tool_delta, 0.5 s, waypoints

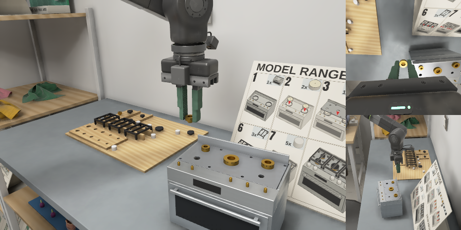R 29 214 553, 0 100 0, 83 0 -55, 21. Base. Camera 393, -1 36 93, 100 4 0

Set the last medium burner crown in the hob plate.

R423558515500500500490 B500500500
